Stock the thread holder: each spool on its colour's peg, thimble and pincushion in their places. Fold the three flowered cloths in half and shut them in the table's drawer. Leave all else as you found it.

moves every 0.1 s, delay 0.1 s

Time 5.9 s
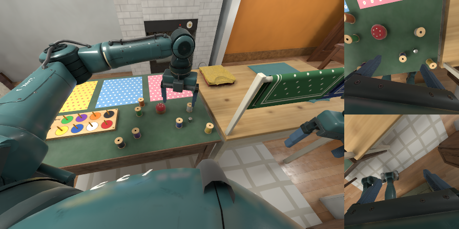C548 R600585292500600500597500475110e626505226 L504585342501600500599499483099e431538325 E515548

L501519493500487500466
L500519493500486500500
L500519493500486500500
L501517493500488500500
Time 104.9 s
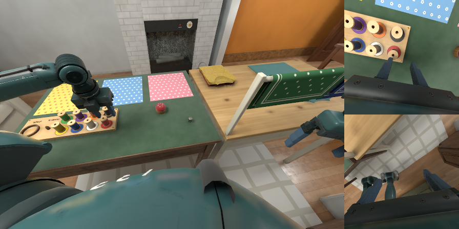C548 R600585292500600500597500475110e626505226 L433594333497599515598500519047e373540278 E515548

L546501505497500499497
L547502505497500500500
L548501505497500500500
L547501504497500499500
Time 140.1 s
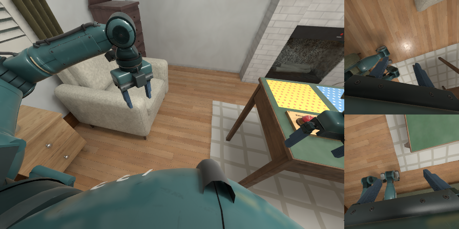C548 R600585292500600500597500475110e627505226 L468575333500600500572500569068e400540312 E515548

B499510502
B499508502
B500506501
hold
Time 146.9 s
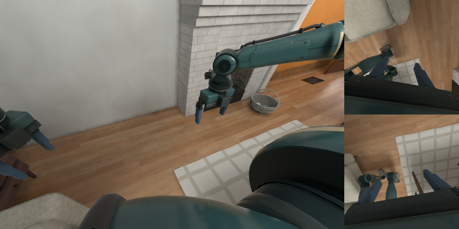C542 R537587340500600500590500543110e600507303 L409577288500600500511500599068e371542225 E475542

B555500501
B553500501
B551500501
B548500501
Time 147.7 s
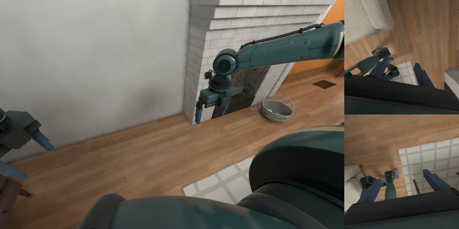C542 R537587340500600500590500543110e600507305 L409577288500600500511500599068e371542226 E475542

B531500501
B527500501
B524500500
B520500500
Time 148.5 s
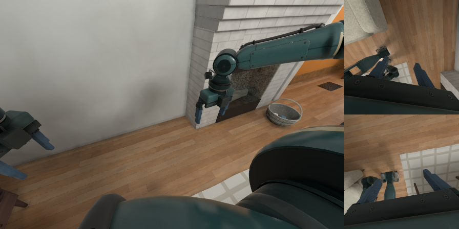C542 R537587340500600500590500543110e599507306 L409577288500600500511500599068e370542227 E475542

B503500498
B507499491
B513499480
B521500469
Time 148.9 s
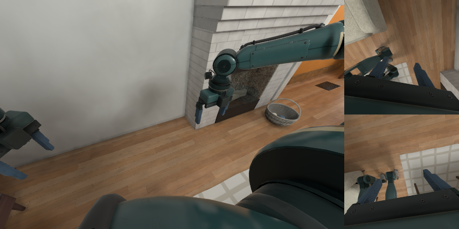C542 R537587341500600500590500543110e599507307 L409577288500600500511500599068e370542228 E475542

B528499459
B534499450
B539498442
B543497436
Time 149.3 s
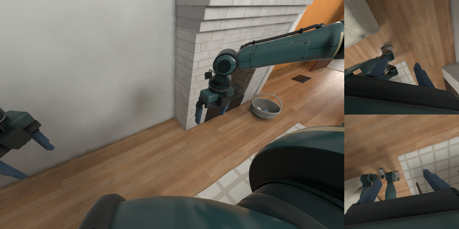C542 R537587340500600500590500543110e598507307 L409577288500600500511500599068e371542223 E475542

B546497431
B549497426
B550496424
B551496423
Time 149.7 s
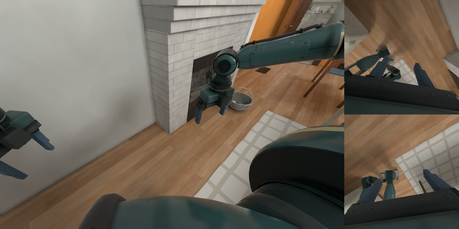C542 R537587340500600500590500543110e598507307 L409577288501600500511500599068e371542221 E475542

B552496422
B550497424
B548497428
B545497432
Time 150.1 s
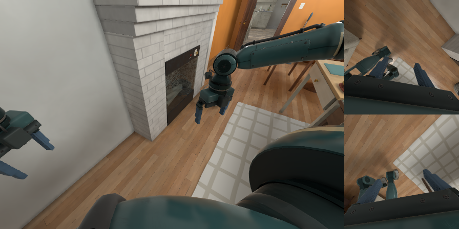C542 R537587340500600500590500543110e599507306 L409577288501600500511500599068e370542227 E475542

B541497438
B536498445
B531499454
B525499463
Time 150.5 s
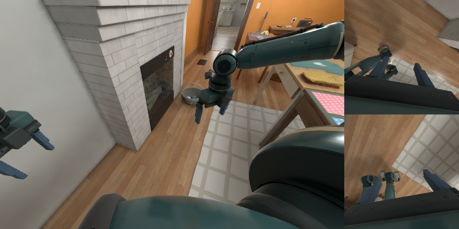C542 R537587340500600500590500543110e598507307 L409577288500600500511500599068e370542224 E475542

B518500473
B511500482
hold
hold
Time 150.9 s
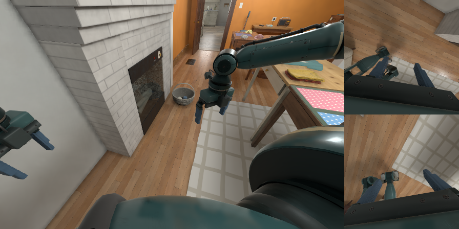C542 R537587340500600500590500543110e599507307 L409577288500600500511500599068e370542227 E475542

hold
hold
hold
E502500
E519502
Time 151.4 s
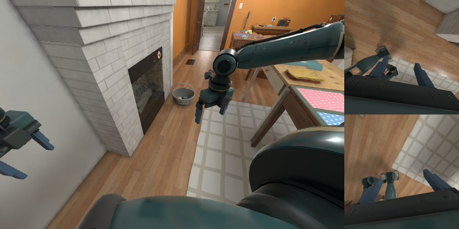C542 R537587340500600500590500543110e599507307 L409577288500600500511500599068e370542228 E475542

E547506
E575509
E587510
E577509
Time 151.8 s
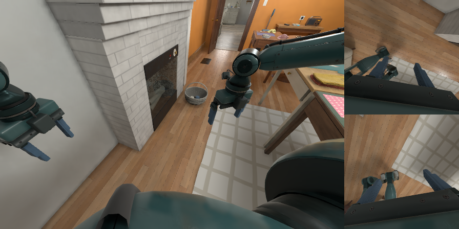C543 R554587333500600500596500528110e610506290 L420577302500600500527500596068e371542248 E484543

E549506
hold
hold
hold
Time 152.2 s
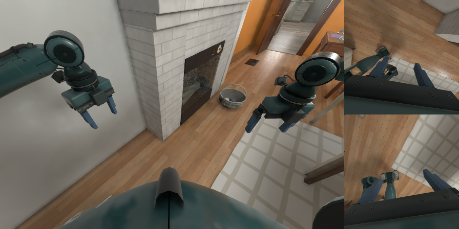C545 R579586316500600500600500502110e622506259 L442576320500600500551500586068e381541281 E499545

hold
hold
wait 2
B502499495
B506498487
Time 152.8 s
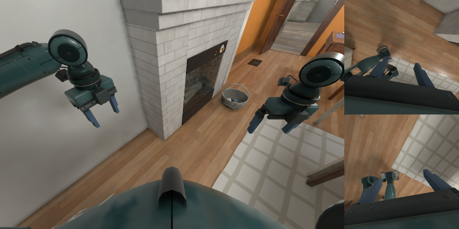C545 R580586315500600500600500501110e622506258 L443576321500600500552500585068e381541282 E500545

B511497478
B515496470
B518494463
B522493455
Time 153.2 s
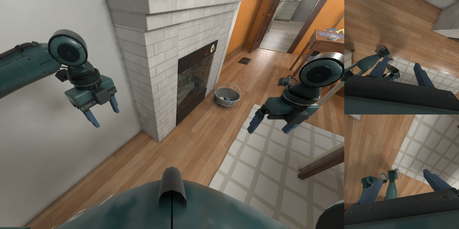C545 R580586315500600500600500501110e622506259 L443576321500600500552500585068e380541280 E500545

B526491448
B528490442
B531489436
B533489431
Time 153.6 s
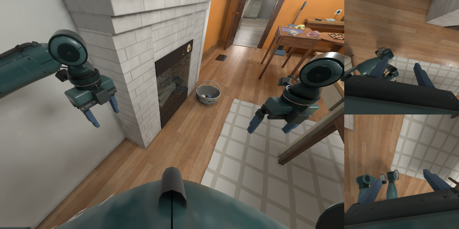C545 R580586315500600500600500501110e621506259 L443576321500600500552500585068e380541278 E500545

B535488427
B536487424
B538486421
B539486420
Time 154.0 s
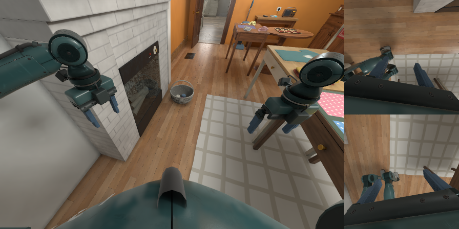C545 R580586315500600500600500501110e621506260 L443576321500600500552500585068e379541277 E500545

B539486418
B538486420
B538486421
B538487422
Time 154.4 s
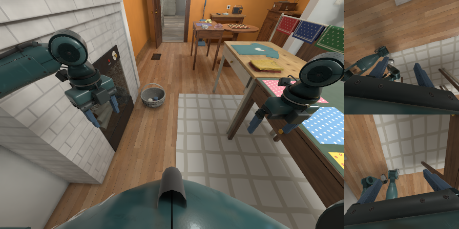C545 R580586315500600500600500501110e621506260 L443576321500600500552500585068e379541277 E500545

B536487425
B534488429
B532489434
B529490440
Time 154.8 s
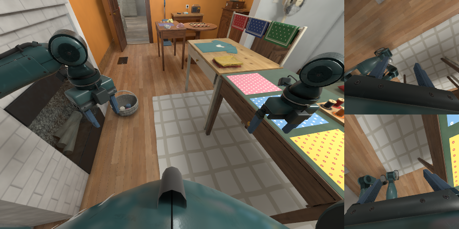C545 R580586315500600500600500501110e621506259 L443576321500600500552500585068e379541278 E500545

B527491445
B523492452
B520494458
B516495466
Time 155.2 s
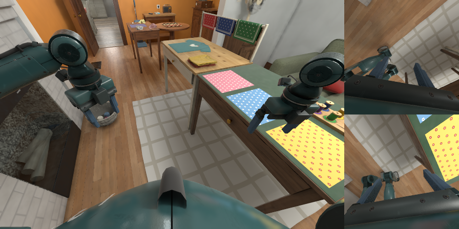C545 R580586315500600500600500501110e622506259 L443576321500600500552500585068e380541279 E500545

B512496475
B508498483
B504499491
B502501497
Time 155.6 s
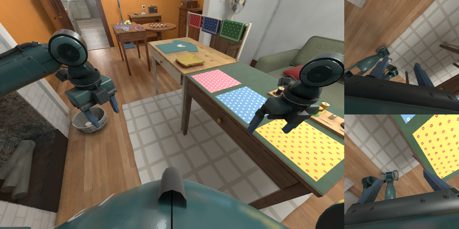C545 R580586315500600500600500501110e622506258 L443576321500600500552500585068e381541282 E500545

B501503496
B503506491
B504509486
B506513481
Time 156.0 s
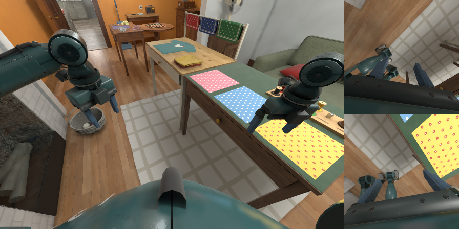C545 R580586315500600500600500501110e623506259 L443576321500600500552500585068e381541282 E500545

B507516477
B508518473
B509521470
B511524465
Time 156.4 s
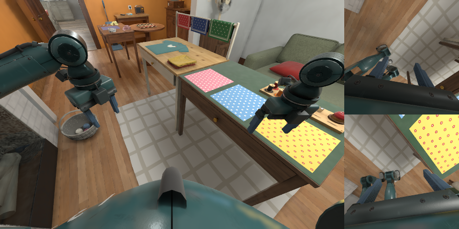C545 R580586315500600500600500501110e623506259 L443576321500600500552500585068e382541281 E500545

B512526462
B513528458
B514529456
B515531452
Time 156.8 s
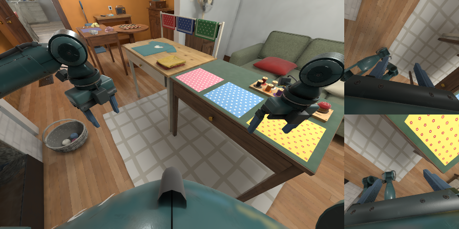C545 R580586315500600500600500501110e623506260 L443576321500600500552500585068e382541280 E500545

B516534450
B516535449
B517536446
B517537445
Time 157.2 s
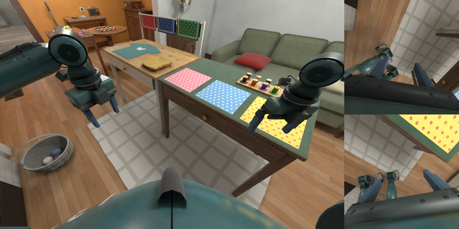C545 R580586315500600500600500501110e624506260 L443576321500600500552500585068e382541279 E500545

B518537444
B518537444
B518538443
B518538444
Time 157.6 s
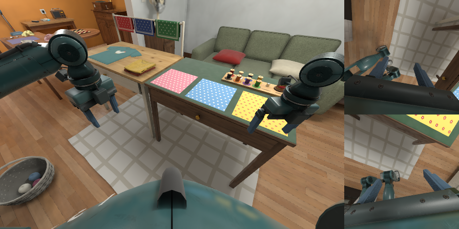C545 R580586315500600500600500501110e624506260 L443576321500600500552500585068e382541279 E500545

B518538443
B517536445
B517536446
B517535448
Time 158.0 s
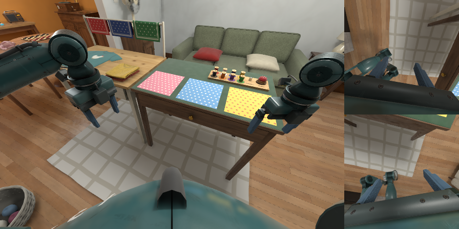C545 R580586315500600500600500501110e624506260 L443576321500600500552500585068e382541279 E500545

B516534450
B515532452
B514530455
B513528458
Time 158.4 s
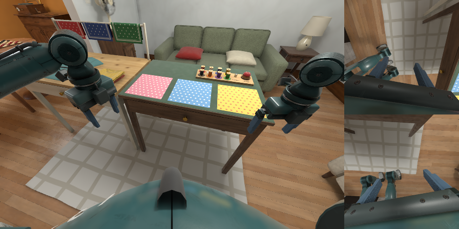C545 R580586315500600500600500501110e623506258 L443576321500600500552500585068e382541282 E500545

B512527461
B511524464
B510521468
B508519472
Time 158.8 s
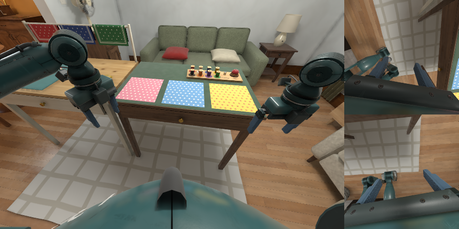C545 R580586315500600500600500501110e623506259 L443576321500600500552500585068e382541280 E500545

B507516477
B506513480
B504510484
B503508489
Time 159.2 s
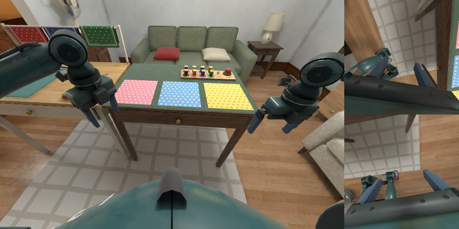C545 R580586315500600500600500501110e623506259 L443576321500600500552500585068e382541281 E500545

B502504494
hold
hold
hold
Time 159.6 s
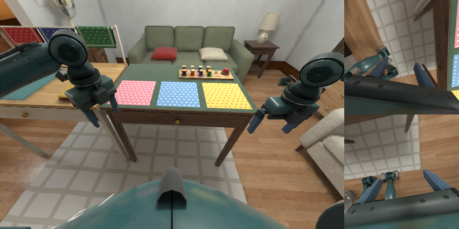C545 R580586315500600500600500501110e622506258 L443576321500600500552500585068e381541282 E500545

hold
hold
hold
L503502501501501501500
L506505502502503501500
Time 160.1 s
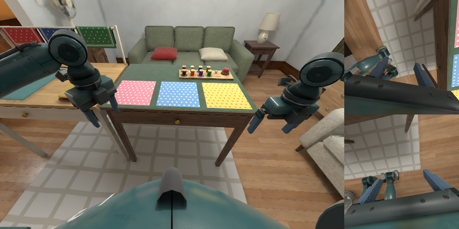C545 R580586315500600500600500501110e622506258 L443576321500600500552500585068e381541282 E500545

L511509504504506502500
L515512507506508504497
L520515508508511505500
L523517509509512506500
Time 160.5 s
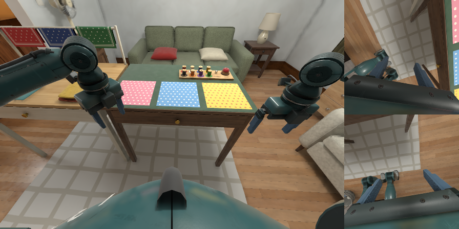C545 R580586315500600500600500501110e622506258 L447580323497600506559497581067e384542286 E500545

L524517509509512506500
L524517510509512506500
L524517510509512506500
L524518510509513505500
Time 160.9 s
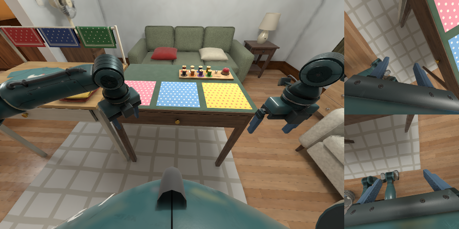C545 R580586315500600500600500501110e622506258 L457587327490597520573494568065e393545293 E500545

L524517509509513505497
L524517509509512506500
L524517510509512506500e521504512
L525517510509512505500e522503511
